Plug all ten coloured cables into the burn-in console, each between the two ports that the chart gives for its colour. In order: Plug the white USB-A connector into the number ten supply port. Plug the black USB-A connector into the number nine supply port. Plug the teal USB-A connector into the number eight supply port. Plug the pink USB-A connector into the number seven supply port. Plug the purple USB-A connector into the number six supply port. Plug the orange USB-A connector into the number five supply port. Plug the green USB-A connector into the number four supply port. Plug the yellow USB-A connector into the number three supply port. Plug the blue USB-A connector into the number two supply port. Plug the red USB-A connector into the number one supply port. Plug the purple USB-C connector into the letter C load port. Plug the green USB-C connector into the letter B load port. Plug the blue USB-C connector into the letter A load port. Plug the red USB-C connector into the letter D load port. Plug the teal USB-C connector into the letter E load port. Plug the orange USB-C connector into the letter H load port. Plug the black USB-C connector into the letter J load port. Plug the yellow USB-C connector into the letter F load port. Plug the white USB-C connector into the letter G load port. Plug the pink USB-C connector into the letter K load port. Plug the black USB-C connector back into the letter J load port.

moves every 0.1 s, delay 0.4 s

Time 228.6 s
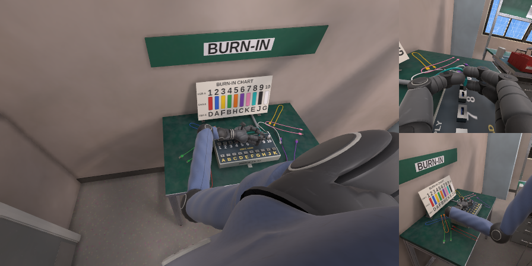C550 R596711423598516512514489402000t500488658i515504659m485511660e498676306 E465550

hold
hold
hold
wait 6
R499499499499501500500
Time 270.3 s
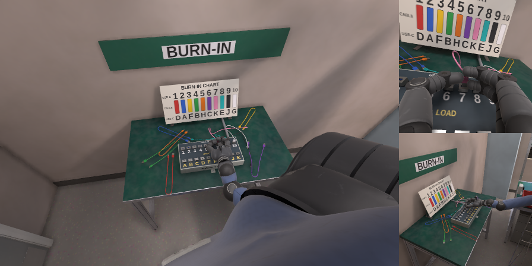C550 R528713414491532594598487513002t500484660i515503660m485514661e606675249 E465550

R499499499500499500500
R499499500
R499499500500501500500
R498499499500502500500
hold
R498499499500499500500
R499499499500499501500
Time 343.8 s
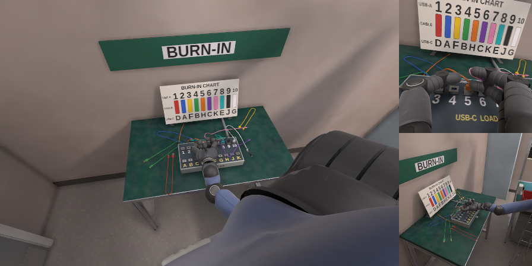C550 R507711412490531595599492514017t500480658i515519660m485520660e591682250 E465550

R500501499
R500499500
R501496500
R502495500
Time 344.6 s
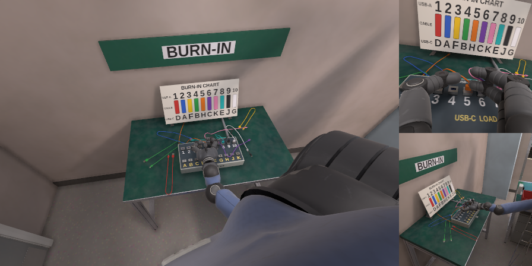C550 R508711412489531594599492514016t500480658i515519660m485518660e592681250 E465550

Rm500502501
hold
hold
hold
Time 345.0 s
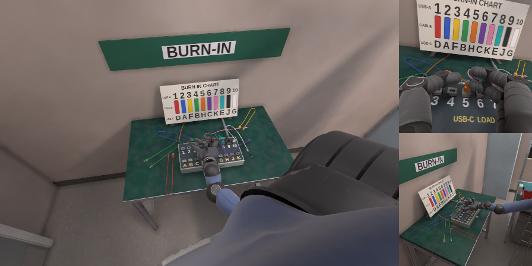C550 R509709412489531594599492514016t500480658i515519660m485517660e592681250 E465550

R500499498
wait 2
R500494495t500498501i500501500m500502500
R501488490
R502477482498500502500t500498500e511494490
R501467476496499504500i500501500
R494458473493498507500
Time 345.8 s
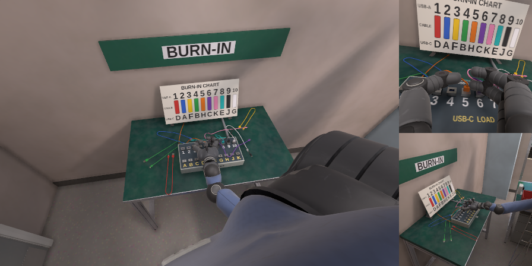C550 R509709411489531595599492514017t500480658i515519660m485519660e593681249 E465550

R483454473491496509500
R465457481490493510500e503501510
R450465490490491512500e500505528
R441474496488490512500e498507543
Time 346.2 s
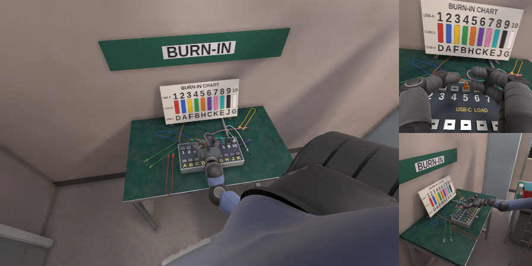C550 R508697402486536592599499515020t500478658i515520660m485520660e597679243 E465550

R437480499486490512500e496506553
R435485500483493511500e482509556
R436491499481497508500e463513552
R443494499481501505500e449514546
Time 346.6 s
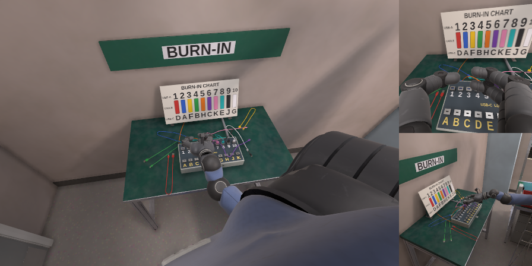C550 R489682397470546583595518525020t500478658i515521660m485520660e595681252 E465550

R451496499481505502500e443512542
R455498499482507501500
R460500498484507500500
R468503498485508498500
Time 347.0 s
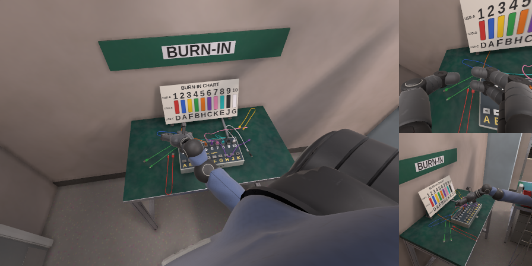C550 R464679396460561568591536521020t500478658i515521660m485520660e580686272 E465550

R473505498486509497500
R474505498486510498500e471488553
R472505497486510498500e458495532
R466517497481515497500e442497523
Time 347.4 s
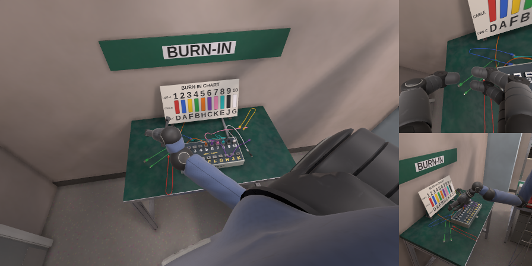C550 R449681396468576557592539501020t500478658i515521660m485520660e571683303 E465550

R462535500474522495500
R464549501470526494500
R472556501472525493500
R483557500478520494500
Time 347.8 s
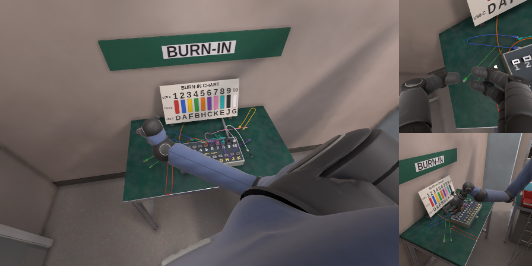C550 R437686395480588544591533476020t500478658i515521660m485520660e557678323 E465550

R490555500483515495500
R496549499489510497500
R498539500495505498500
R499527500
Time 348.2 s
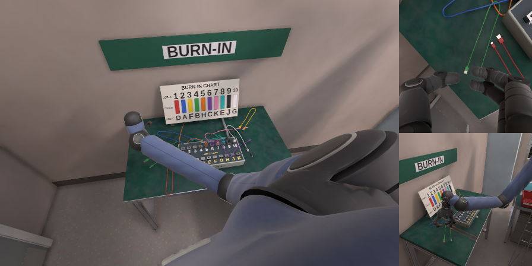C550 R427710395498600509577508437020t500478658i515521660m485520660e528678322 E465550

R500516500
R500508499
hold
hold
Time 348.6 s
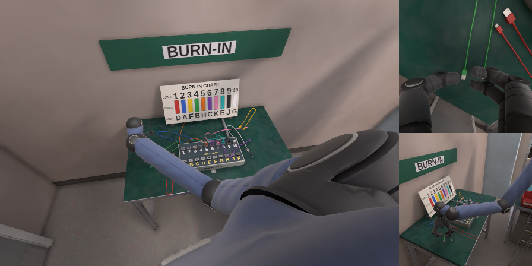C550 R425728395502600497570497429020t500478658i515521660m485520660e517678316 E465550

hold
hold
R500499499
R501501499
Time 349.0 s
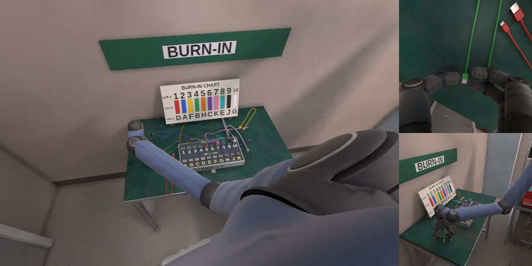C550 R425731396502600498571498429020t500478658i515521660m485520660e516679314 E465550

R501504499500499500500
R501505499
R501504499500498500500
R501503499
R500503499
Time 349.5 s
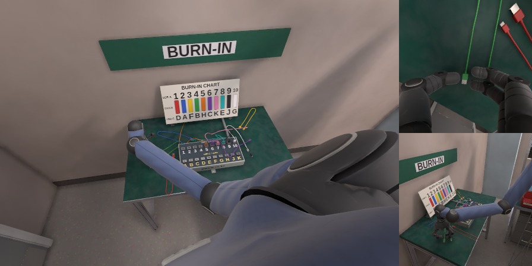C550 R425731396502600498571498429020t500478658i515521660m485520660e516679314 E465550

R499502499
R499502499
R500502499
R500503499
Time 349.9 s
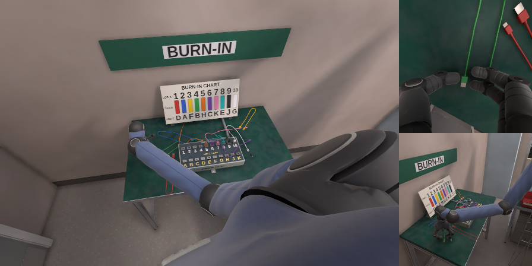C550 R426734396502600498572497431020t500478658i515521660m485520660e516679312 E465550

R500503499
R500503499
R500498499
Rt500500501
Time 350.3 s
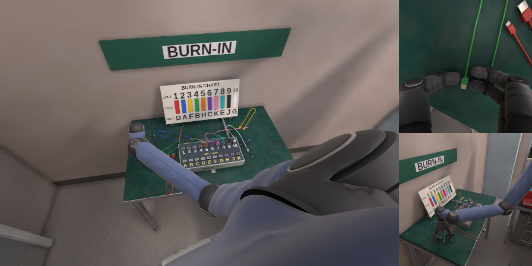C550 R426736396502600498572497431020t500478658i515521660m485520660e515679311 E465550

R500499499
hold
hold
hold
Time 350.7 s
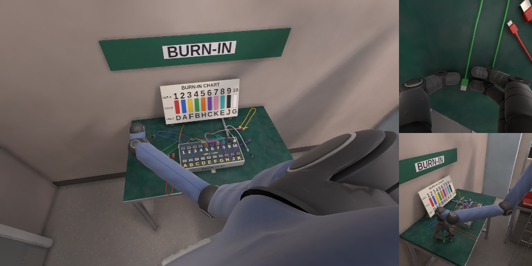C550 R426736396502600498572498431020t500478658i515521660m485520660e515679312 E465550

hold
R499499498500499500500
R499499498500498500500t500503500i500497500m500496500
R499499498t500505500i500495500m500495500
Ri500495500m500495500
Rt500504500i500495500m500495500
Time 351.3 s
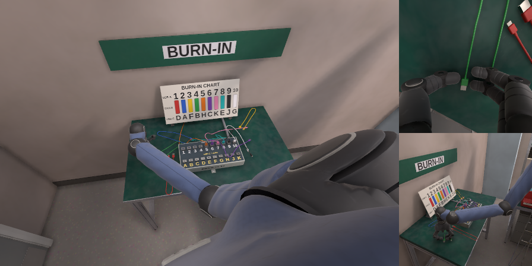C550 R426736396501600498572498431020t500478659i515521660m485520660e515679311 E465550

Rt500503500i500495500m500495500
Rt500498500i500495500m500499500
R500500499i500495500
Ri500495500
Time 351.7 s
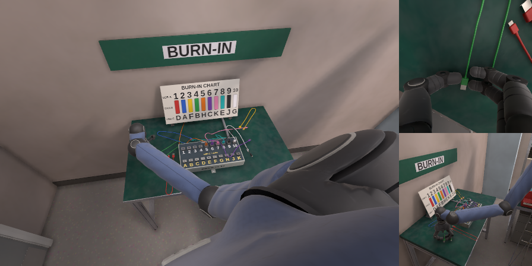C550 R425736396501600498574498432011t500483658i515516660m485516660e515679311 E465550

Ri500495500
R500499499i500495500
Ri500495500
Rt500501500i500498500m500499500
